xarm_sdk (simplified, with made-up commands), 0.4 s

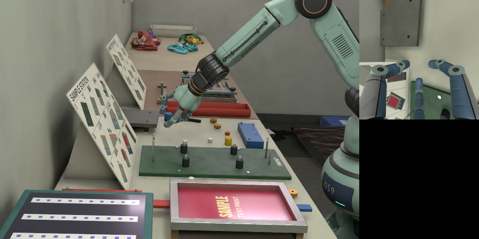R 511 -316 86, 36 -52 -77, -45 63 -63, 46, tips 0 -31 147, 27 15 147, -26 16 147. Base. Camera 1067 1098 561, -37 -88 -30, -93 37 5
arm.set_servo_cartesian([511.1, -316.5, 85.9, -140.6, -0.4, -144.8])
arm.set_gripper_position(274)
arm.move_thumb(0.0, -31.0, 146.6)
arm.move_index(26.7, 15.5, 146.7)
arm.move_middle(-26.5, 15.6, 146.7)
base.move(0.0, 0.0, 0.0)

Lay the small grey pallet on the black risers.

arm.set_servo_cartesian([512.8, -367.2, 74.6, -125.6, -0.4, -147.2])
arm.move_thumb(0.0, -30.2, 146.6)
arm.move_index(26.7, 15.1, 147.0)
arm.move_middle(-26.4, 15.2, 147.1)
base.move(0.2, 0.2, 0.0)
